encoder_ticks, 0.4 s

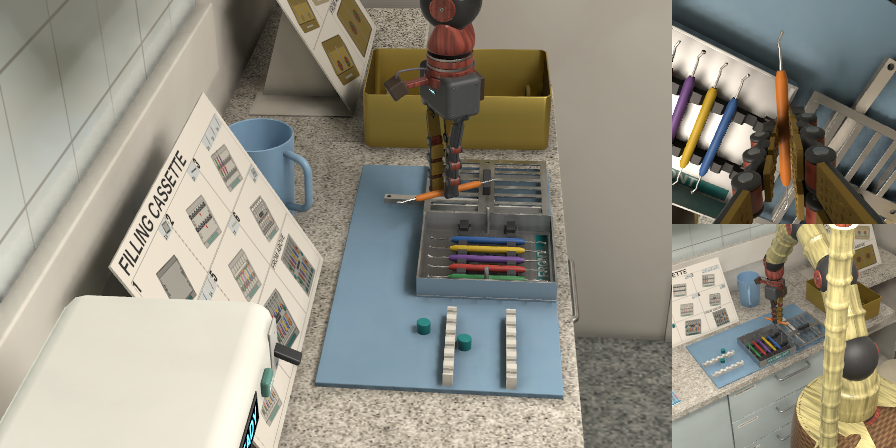R joints 29 38 28 72 0 41 137, 620 -323 87, 0 0 -100, 25 -97 0, 9. Torso joints 387. Camera 934 1060 884, -9 -85 -52, -99 13 -4
2375,2478,2366,2872,2047,2520,3607,9,387

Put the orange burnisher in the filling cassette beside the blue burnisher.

2362,2399,2416,2973,2053,2450,3921,0,387
